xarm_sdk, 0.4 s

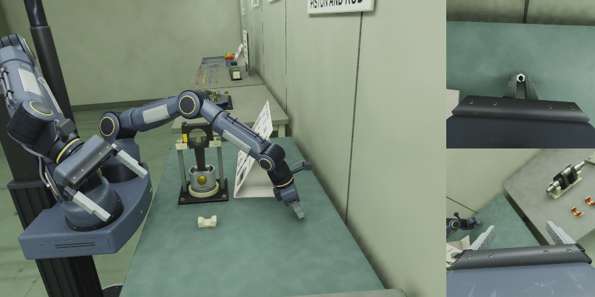R 254 -398 324, 73 -18 -66, -46 -84 -29, 110. L 689 -61 17, 40 -3 -92, -7 -100 0, 15. Base. Camera 472 -968 631, -2 93 -37, 100 -1 -8
right.set_servo_cartesian([253.8, -397.9, 324.1, -156.4, -44.2, -45.7])
right.set_gripper_position(850)
left.set_servo_cartesian([688.7, -60.6, 17.4, 179.8, -23.4, -3.7])
left.set_gripper_position(116)
base.move(0.0, 0.0, 0.0)

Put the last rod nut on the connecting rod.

right.set_servo_cartesian([253.8, -397.9, 324.1, -156.4, -44.3, -45.7])
left.set_servo_cartesian([687.6, -59.9, 90.5, 179.8, -23.5, -3.7])
left.set_gripper_position(1)
